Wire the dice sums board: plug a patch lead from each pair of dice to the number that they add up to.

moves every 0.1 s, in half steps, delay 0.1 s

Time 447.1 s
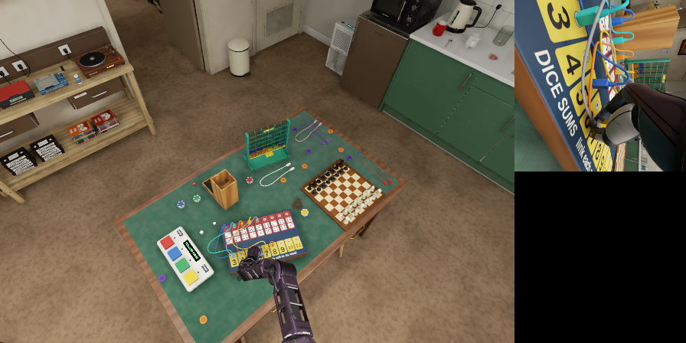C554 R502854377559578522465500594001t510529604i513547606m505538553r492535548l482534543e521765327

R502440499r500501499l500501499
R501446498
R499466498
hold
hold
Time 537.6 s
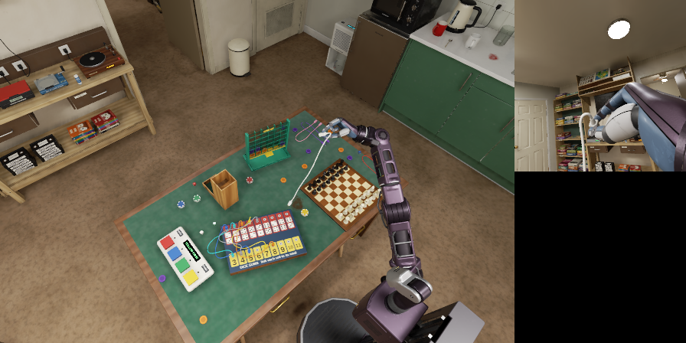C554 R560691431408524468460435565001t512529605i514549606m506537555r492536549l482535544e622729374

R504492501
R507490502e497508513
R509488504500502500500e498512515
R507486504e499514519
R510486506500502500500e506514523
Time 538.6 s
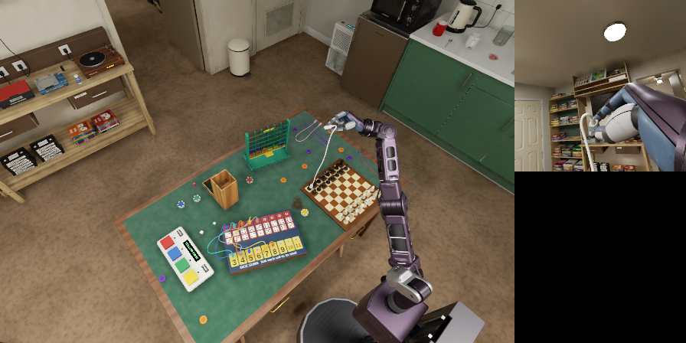C554 R565686435407525472462435566001t512529605i514549606m506537555r492536549l482535544e624734383

R529488521500518500500e509500504
R533490529500526500500e487490483
R540492535500534500500e469488471
R547492537500542500500e461492469
R554490537500548500500t503512496i501489496e458498474
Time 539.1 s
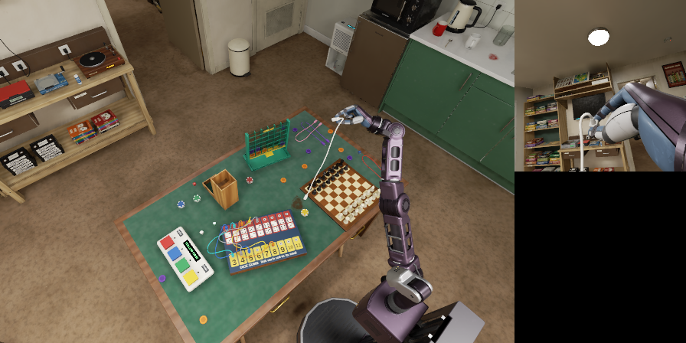C554 R573684443404525491476436573001t512529605i514549606m506537555r492536549l482535544e625734383

R556486533500550500500t503513496i501487496m500500499r500500499e457504480
R554480523500552500500t503514495i502486495l500500499e461508486
R548472510500552500500t503516494i503484494m500501498e466510488
R540464495500550500500t503517494i503483494e471510491
R530454480500548500500i502483493r500500499e477506492
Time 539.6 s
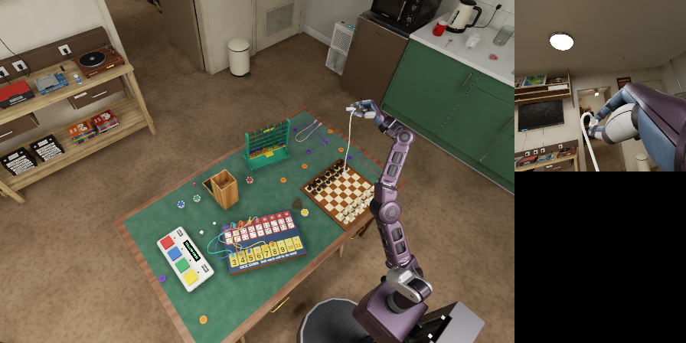C554 R586679451408525530508436576001t512530605i514549606m506538553r492536548l482535543e615734378

R514444461500544500500t503518494e489498490
R498432440500534500500l500501500e506486484
R485424421500520500500e529468478
R475422405501504502500e547454467
R463430394501490502500e558448455
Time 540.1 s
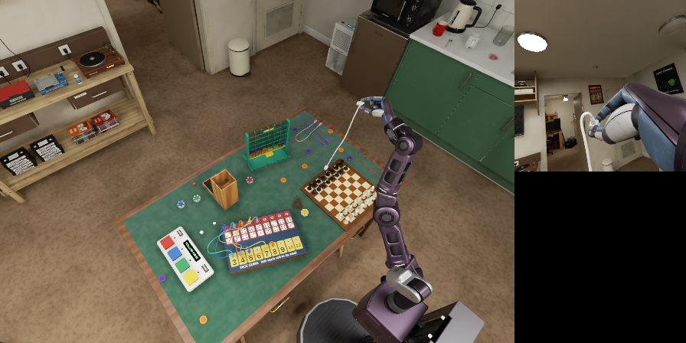C554 R587664440420526554528436571001t512530605i513549606m506538553r492536547l482535543e615732375

R452444391500476500500e557450450
R447462396500466500500e542464458
R447482411498462501500e514486484
R447498425498460501500e493508512
R446510436500460500500e485522535
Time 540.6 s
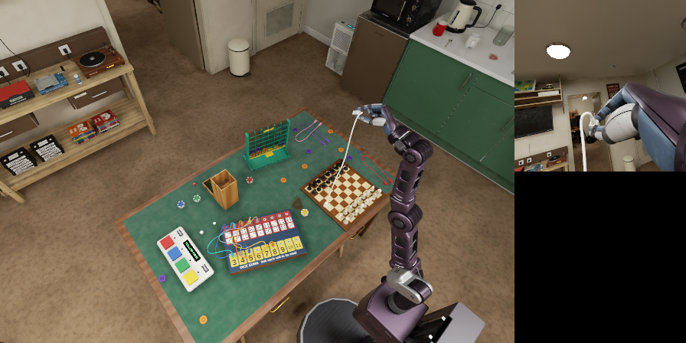C554 R576654416410525537514437576001t512530605i513549606m506538553r492536547l482535543e625723365

R446518444500458500500e488530549
R449526449502458499500e499534558
R453532457502458499500e510534561
R456540466501458498500e519536563
R458544474499460498500e526534559
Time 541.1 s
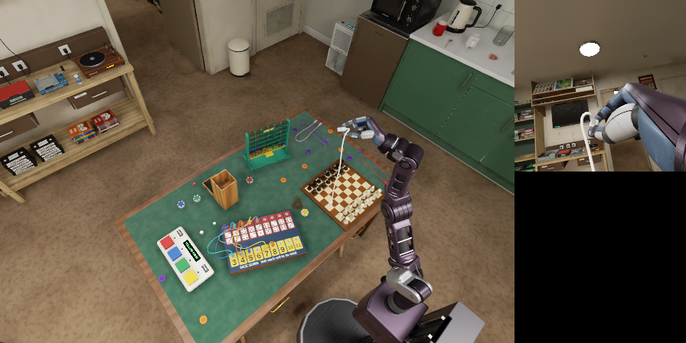C554 R564660404403525508490437577001t512530605i513549606m506538553r492536547l482535543e623729376

R462546481499460498500e533532555
R467548486500462500500e540530549
R474550495502464499500e542528542
R478550502502468499500e543524536
R483548507500470500500e539520529
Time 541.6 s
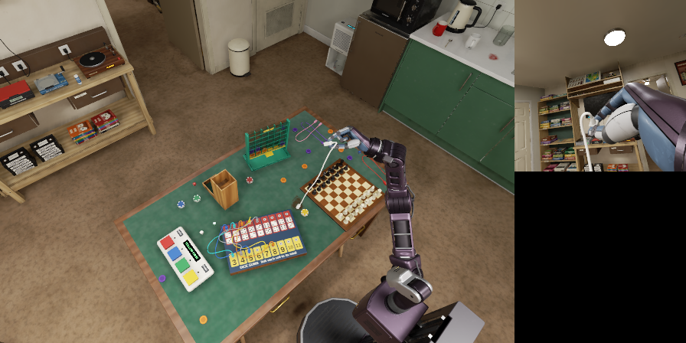C554 R556671401406526480468437571001t512530605i513549606m506538553r492536547l482535543e631737388

R486546510500472500500e533518524
R492542515500476500500e528516519
R495538520502480499500e523512517
R498536523502484499500e520512513
R501534527500486500500t502514495i502488496e516510512
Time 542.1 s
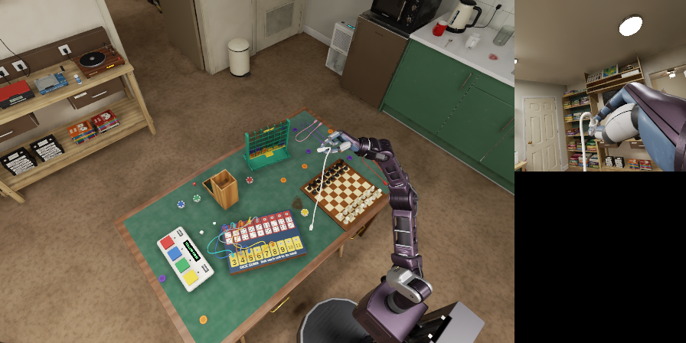C554 R553682405411526462454437563001t512530605i513548606m506538553r492536547l482535543e638741394

R503530528500488500500t501510497i501491497e513510509
R506528531500490500500m500499501r500500501l500499501e511508510
R508526531500492500500t502510497m500499502e510506508
R508524531499494498500e505506505
R510520530499494498500e501504504
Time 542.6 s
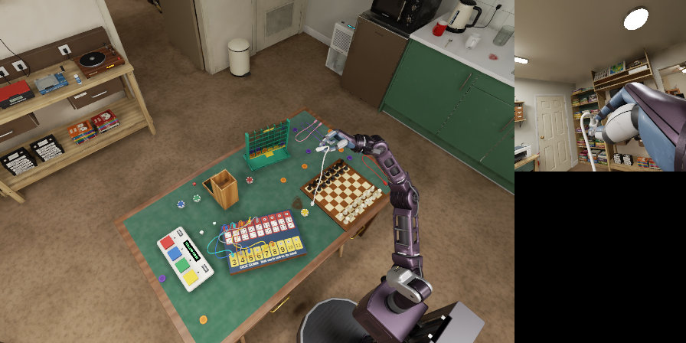C554 R555689413415526454449438559001t512529605i513549606m506537554r492536548l482535544e641743396

R510516530e499504502
R510514528e501502502
R511512526502498499500e498502501
R510510520e500502500
R509508516e498502501
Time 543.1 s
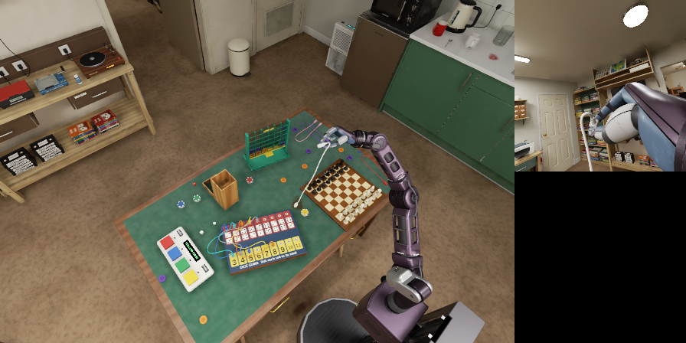C554 R557693420416526452447438558001t512529605i513549606m506537555r492536548l482534544e641744397

R505506511e501502502
R504504507e500502500
hold
hold
hold
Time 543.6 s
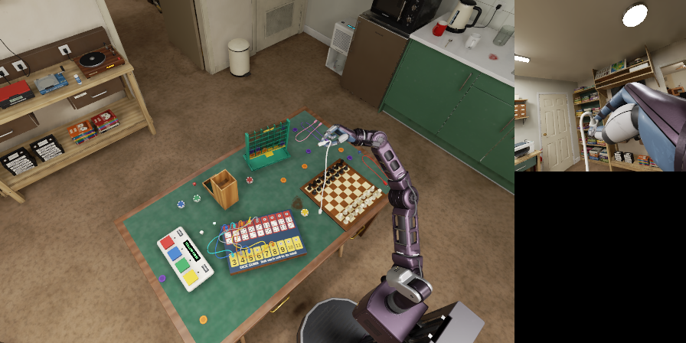C554 R559694423416527452447438558001t512529605i513549606m506537555r492536548l482534544e641744397

hold
hold
R501498496
hold
hold
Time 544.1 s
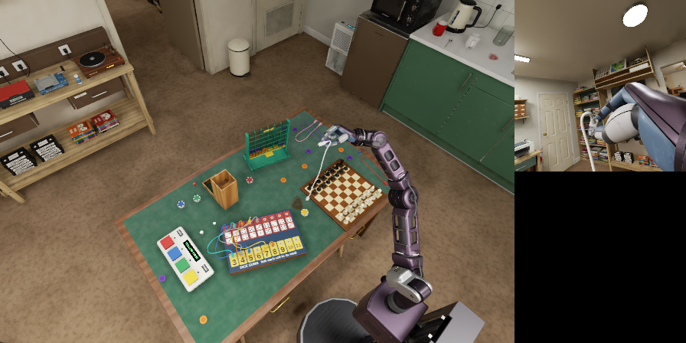C554 R559694423416527452447438558001t512529605i513549606m506537555r492536548l482534544e641744397

hold
hold
hold
hold
hold
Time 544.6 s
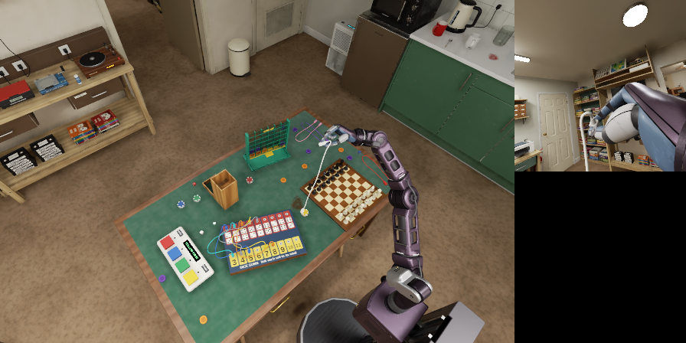C554 R559694423416527452447438558001t512529605i513549606m506537555r492536548l482534544e641744397

R497500490498498499500
R491506473495494495500
R480514449491486488500e500510508
R474522426487482481500e495516512
R474526412482480472500t501511497r500500501e489520511
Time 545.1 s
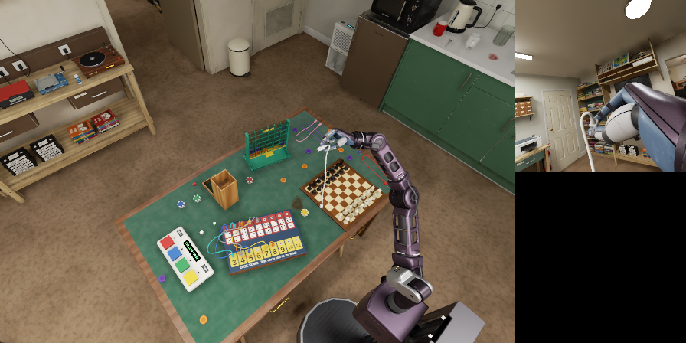C554 R557696417421528446441443557001t512529605i513549606m506537555r492536548l482534544e642744397

R482524410481486468500t501512496i502489496e488516509
R493516419480494466500t501514496i502487496m500500499r499500500e485512506
R503510435482504470500t502515495i502486495r499500499l500500499e485508504
R508502454483508476500t503516495i503484494m500501499e485504500
R507498473487510483500t503517494i503482493r500501499l500501499e489500497
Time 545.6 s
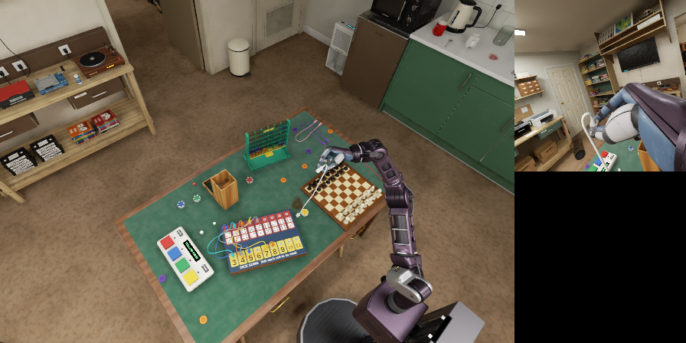C554 R555701398432537437427471561001t511530605i513549606m506537554r491536548l481534543e638748399

R505498486493506489500i503482493m500501499e491498498
Rt502513495i502486495
Rt502509497i502490497
Rm500499501r500499500l501499501
Rt502510497r500499501
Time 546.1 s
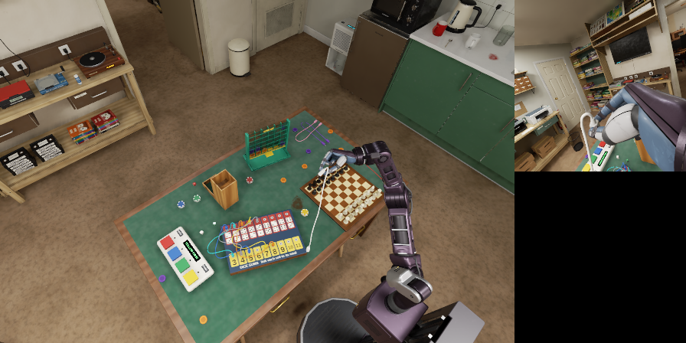C554 R556701397432538437427476564001t511529605i513549606m506538553r491536547l481535543e637748399

Rm500499502
hold
hold
hold
R498500492499502498500
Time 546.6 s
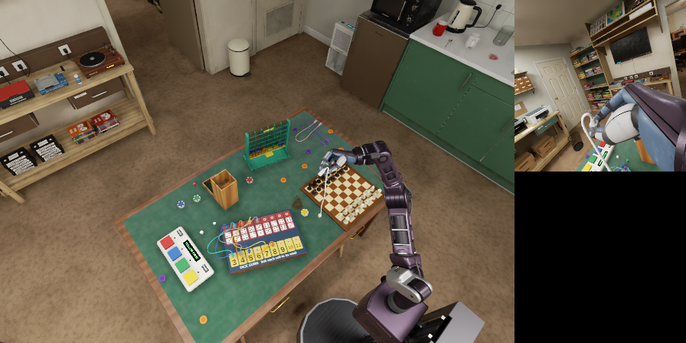C554 R556701397432538437427476564001t511529605i514549606m506537555r491536548l482534544e637748399

R495502483498506494500e513488494
R492508471497512490500e524478489
R490516463494518485500e535472482
R489530466491522482500e542468478
R491540475487524481500t502511497i501489496l500500501e547468475
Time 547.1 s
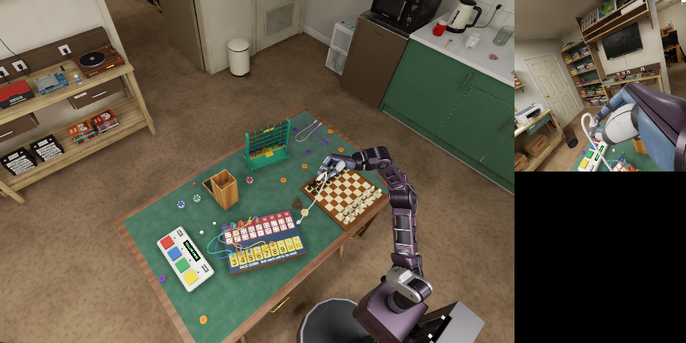C554 R554704392430542442431484571001t511529605i514549606m506537555r491536548l482534544e641745397

R495544489485524483500t502512497i501487496e546472477
R499542498486524485500t502514496i502486495m500500499r500500499l500500499e540478481
R501532502489518489500t503515495i503485495m500501498l500501499e527486486
R500518500t503517494i503483494r500501499e514492492
Rt503518494i503482493r500501499
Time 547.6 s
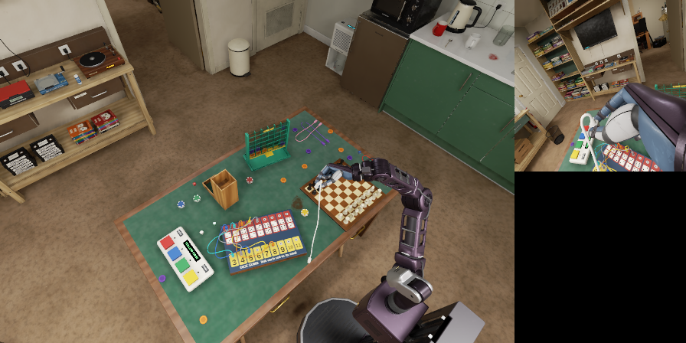C554 R553713391426544450444500583001t511530605i514549606m506538554r491536548l482535543e650739392

Rt502513496i501486495l500500499
Rt502509497i500490496
Rt503510497m500499501r500499501l501499501
hold
Ri502490497
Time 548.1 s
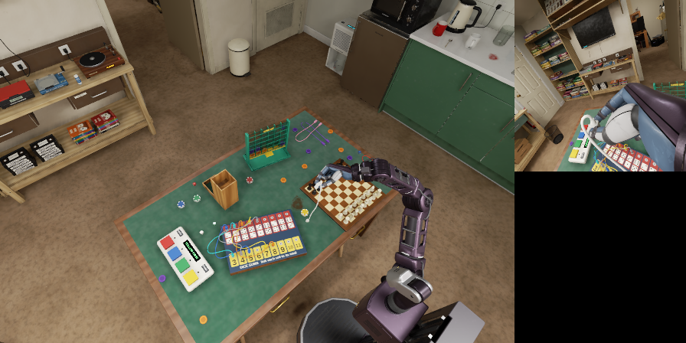C554 R553713391426544450444500583001t511529605i513549606m506538554r492536548l482535543e651738392

hold
hold
hold
hold
hold
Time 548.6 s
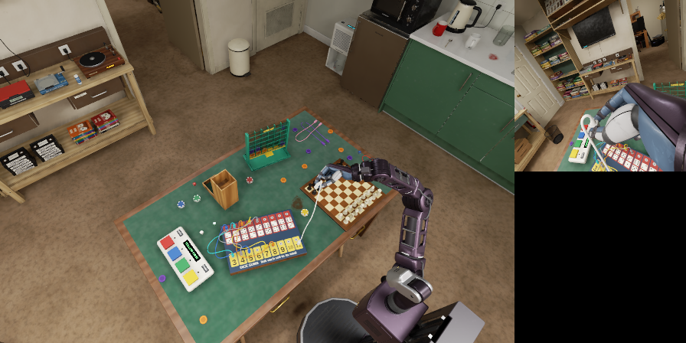C554 R553713391426545450444500583001t511529605i514549606m506537554r492535548l482534544e651738392

hold
hold
hold
hold
hold
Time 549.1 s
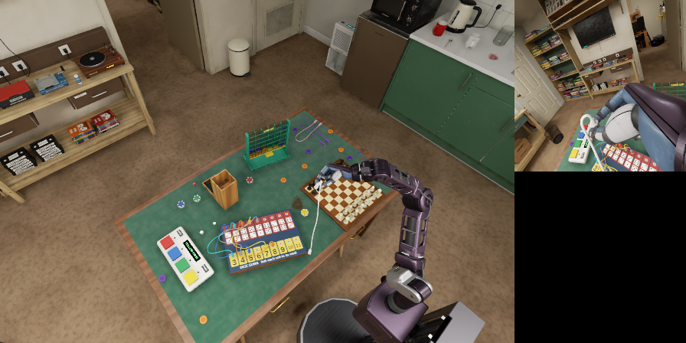C554 R553713391426545450444500583001t511529605i514549606m506537554r492535548l482534544e651738392

hold
hold
hold
hold
hold
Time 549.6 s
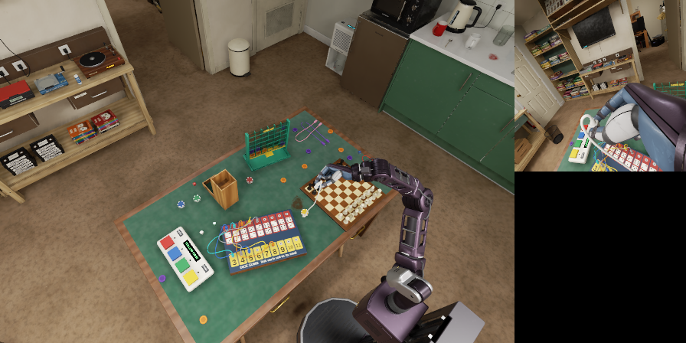C554 R553713391426545450444500583001t511529605i514549606m506537554r492535548l482534544e651738392

hold
hold
hold
hold
hold
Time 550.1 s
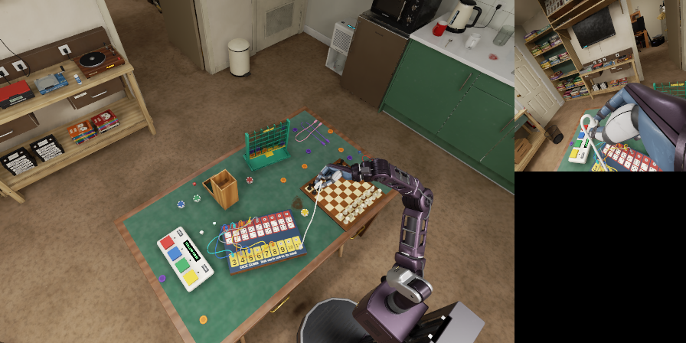C554 R553713391426545450444500583001t511529605i514549606m506537554r492535548l482534544e651738392

hold
hold
hold
hold
hold
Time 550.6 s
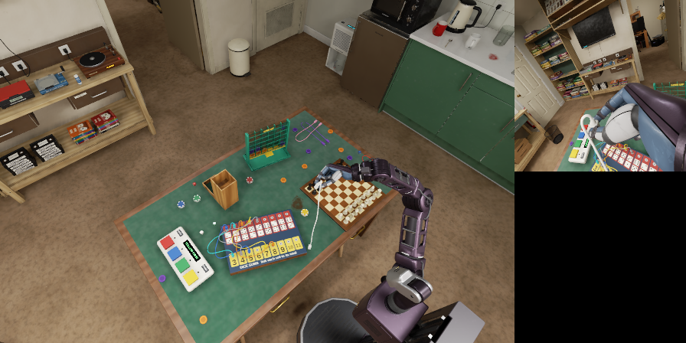C554 R553713391426545450444500583001t511529605i514549606m506537554r492535548l482534544e651738392

hold
hold
hold
hold
hold
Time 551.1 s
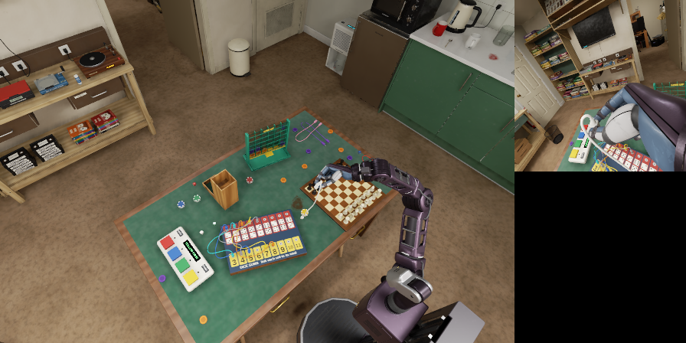C554 R553713391426545450444500583001t511529605i514549606m506537554r492535548l482534544e651738392

hold
hold
hold
hold
hold
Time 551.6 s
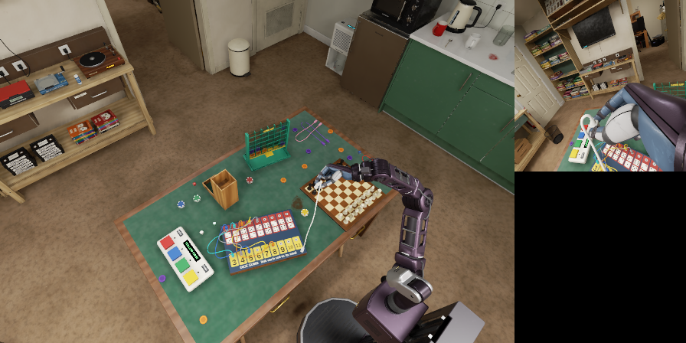C554 R553713391426545450444500583001t511529605i514549606m506537554r492535548l482534544e651738392

hold
hold
hold
hold
hold
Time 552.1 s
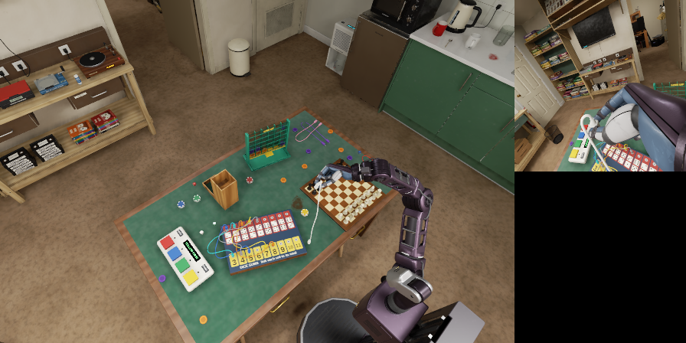C554 R553713391426545450444500583001t511529605i514549606m506537554r492535548l482534544e651738392

hold
hold
hold
hold
hold
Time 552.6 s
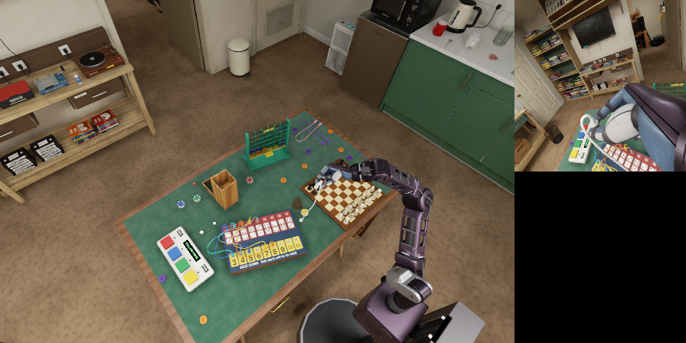C554 R553713391426545450444500583001t511529605i514549606m506537554r492535548l482534544e651738392

hold
hold
hold
hold
hold
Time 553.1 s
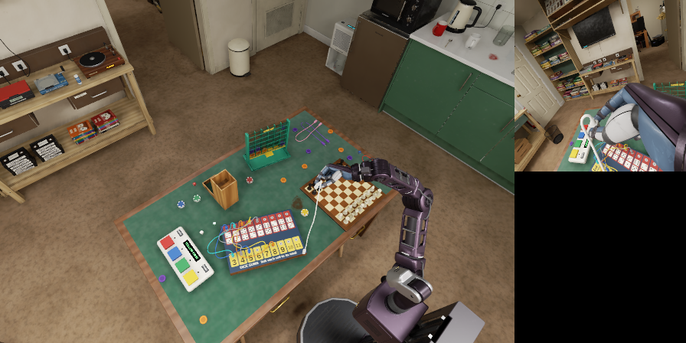C554 R553713391426545450444500583001t511529605i514549606m506537554r492535548l482534544e651738392

R497524495506500492500
R494552493512500482500
R489580490517500473500
R489590490521500470500
R489594490517500473500e503504503
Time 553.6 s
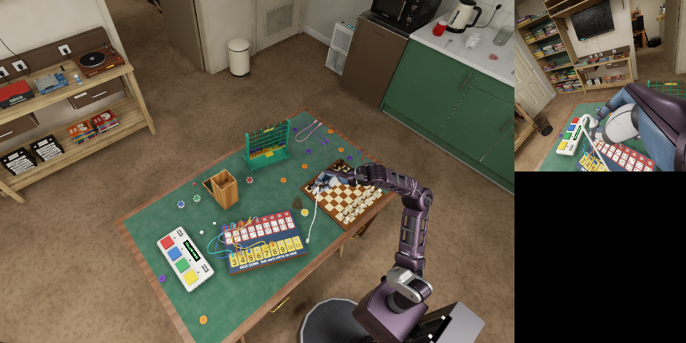C554 R552724390432557454444500583001t511529605i514549606m506537554r492535548l482534544e651739393

R492590492513500480500m499500501
R494576493507500488500t502512496i501488496
R494558493t503514496i502487495m500501500
R492538494t502510497i501490497m500500499
R490524492
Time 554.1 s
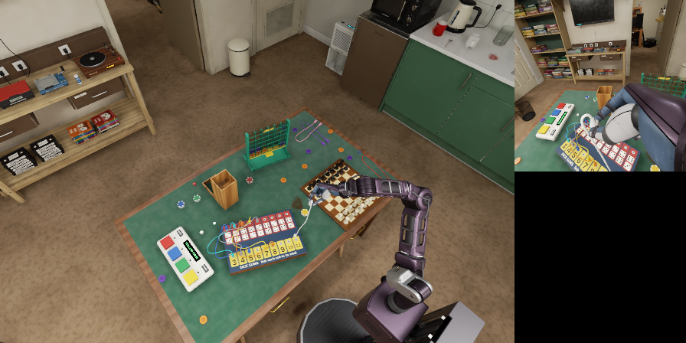C554 R551743389439568459444500583001t511529605i514549606m505538554r492535548l482534544e652741395

R487516491m500500501
R487516491
R490514492
R492514494
R495508495
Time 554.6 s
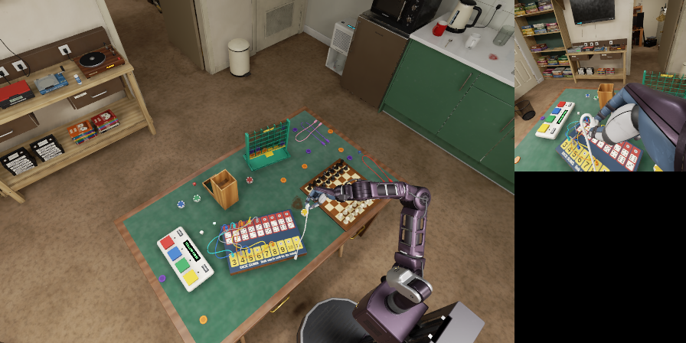C554 R548747388439568459444500583001t511529605i513549606m505538555r492535548l482534544e651742395

R495504495
hold
hold
hold
hold
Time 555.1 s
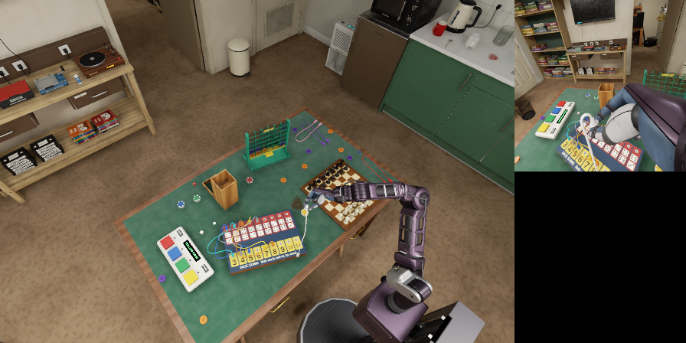C554 R548748388439568459444500583001t511529605i513549606m505538555r492535548l482534544e651742396

hold
hold
hold
hold
hold
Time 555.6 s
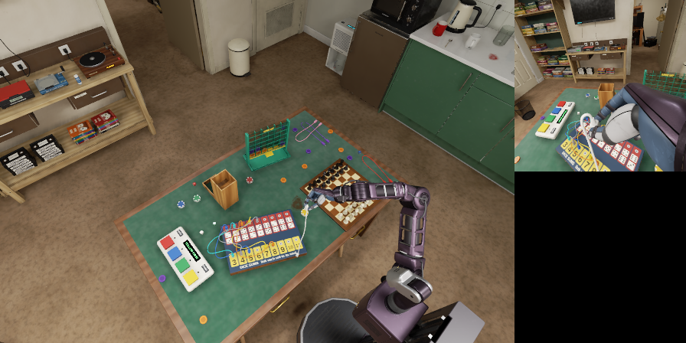C554 R548748388439568459444500583001t511529605i513549606m505538555r492535548l482534544e651742396

hold
hold
hold
hold
hold
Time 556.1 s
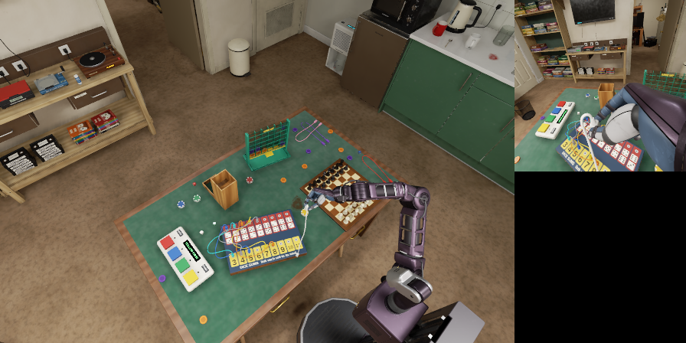C554 R548748388439568459444500583001t511529605i513549606m505538555r492535548l482534544e651742396

R506496490
R512494482
R513488480
R510484483
R504480491e503488489
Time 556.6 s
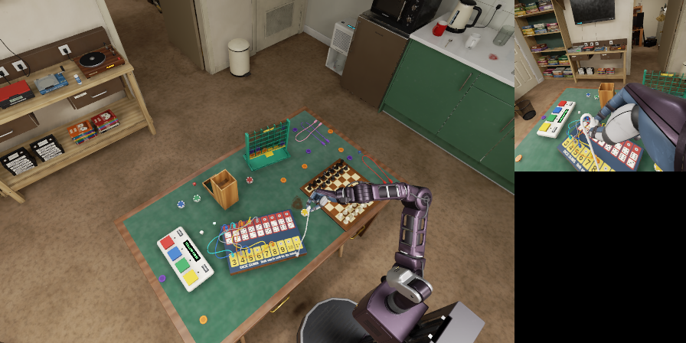C554 R550746385439568459444500583001t511529605i513549606m505538555r492535548l482534544e652742395

R500476494
R502462493
R506446490
R508440492
R505450497
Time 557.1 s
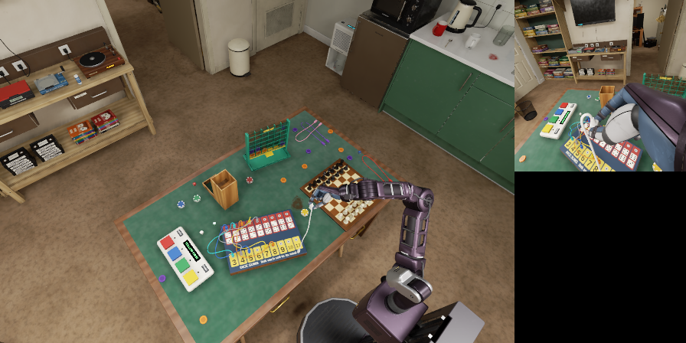C554 R551738384439568459444500583001t511529605i513549606m505538555r492535548l482534544e651739392

R498488507
R493528514
R491556513
R495556505e516516514
R494540502
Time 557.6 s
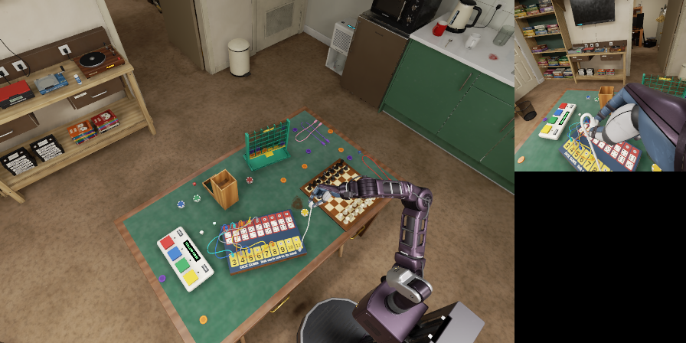C554 R550740386439568459444500583001t511529605i513549606m505538555r492535548l482534544e651740393

R492526502
R488518509
R486516516
R486516516
R489514511
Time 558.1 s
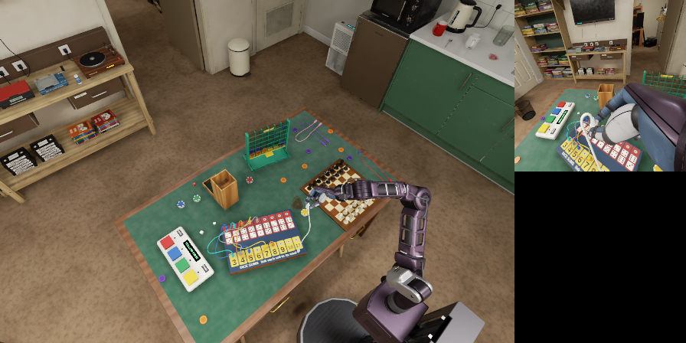C554 R548746389439568459444500583001t511529605i513549606m505538555r492535548l482534544e651742395

R491508506
R496502501
hold
hold
hold
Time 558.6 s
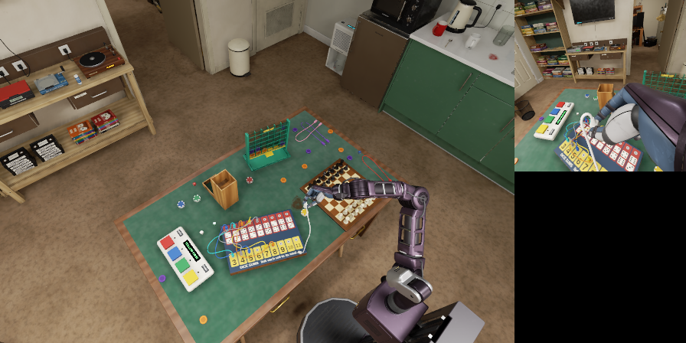C554 R547748390439568459444500583001t511529605i513549606m505538555r492535548l482534544e650743396

hold
hold
hold
R472500503
R442502509
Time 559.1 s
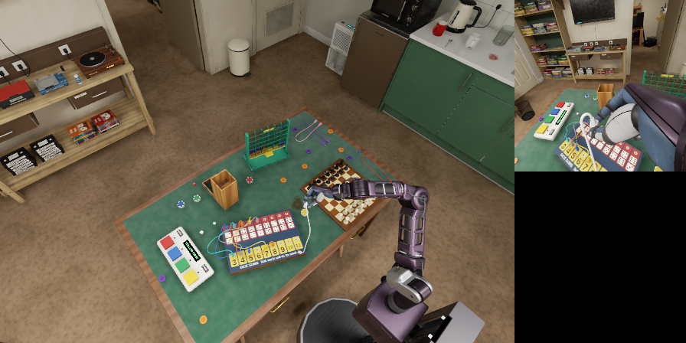C554 R547748390439568459444500583001t511529605i513549606m505538555r492535548l482534544e650743396

R421504513
R416506512t501511497i502488496
R422508511t501512496i502486495m500500499e430498488
R426510510t502514496i503485495
R430510508t503515495i503484494m500500498r500501499l500501499
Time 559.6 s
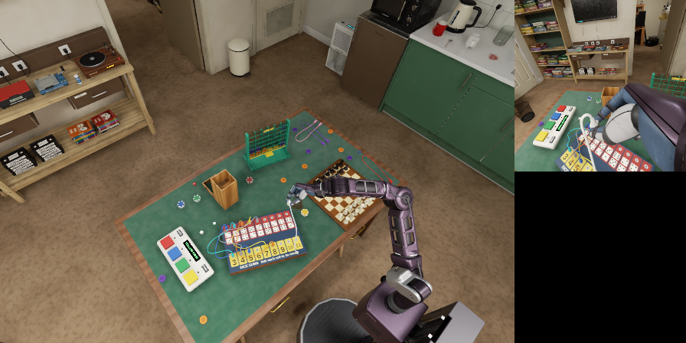C554 R529749394440568459444501583001t510529605i513549606m505538555r492535548l482534544e635743395

R431516506t503517495i503483494
R436532494501504502500t504518494i502482493
R445552482501506502500t504517495i502484494r500500499
R456568468501510502500t505518494i502482493
R464578460500510500500t505513496i500486495e478498487
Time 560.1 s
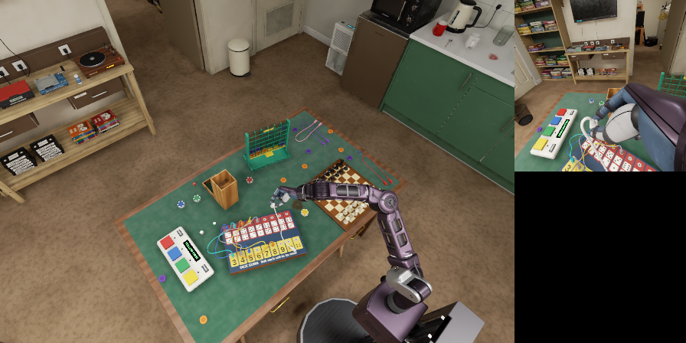C554 R514757393439568460446500584000t509531605i517548607m505538553r492536547l482535543e621745392

R468582457500510500500t505508498i496490496e477494483
R470584456498510501500t508508498i495490496m500500501r500500501l500500501e472496481
R471588462498512501500i498490496
R476594471498516501500r500499501l500499501
R487602491498522501500t502511497i501490497m500500501e467526501
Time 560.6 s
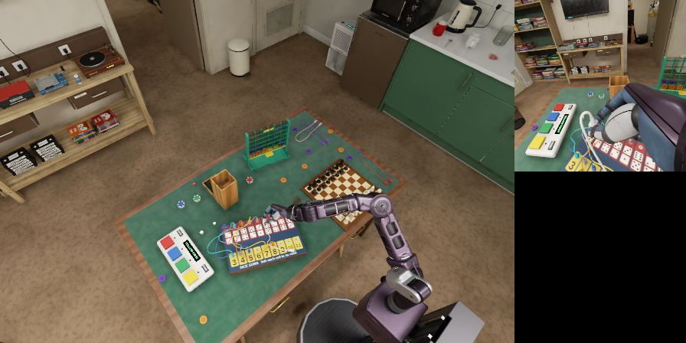C554 R507777385435567465454501589001t514529606i513548606m505538554r492536548l482535544e614745389

R499608511496528501500e472554526
R510610528496532501500e479584547
R515612541494536502500t499511497r500500501e484592548
R517610549494538502500
R513606550496540501500e480580524
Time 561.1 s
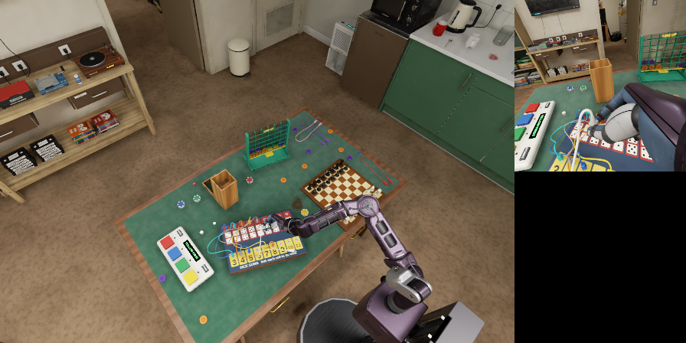C554 R507803391428566480476504597001t513529606i513549607m505538555r492535549l482534544e608758394

R510592551496540501500e478584518
R506582552496542501500i502488496e475592513
R504568553494544502500r500500499
R499560552494544502500t501512496i502487496
R497554551496544501500t501514495i502487495m500500499
